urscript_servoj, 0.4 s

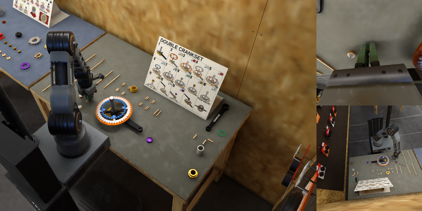R joints -36 36 124 0 19 38, 353 211 26, 0 0 -100, -4 -100 0, 8. Torso joints 584. Base. Camera -302 -723 1273, 51 36 -78, 58 -82 0
servoj([-0.6246, 0.6317, 2.1679, -0.0020, 0.3389, 0.6648])
rq_move(234)
set_torso([0.584])
set_base([0.000, 0.000, 0.0000])

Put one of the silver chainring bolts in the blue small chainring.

servoj([-0.5784, 0.4344, 2.2232, -0.0013, 0.4784, 0.6006])
rq_move(255)
set_base([0.000, 0.000, 0.0002])
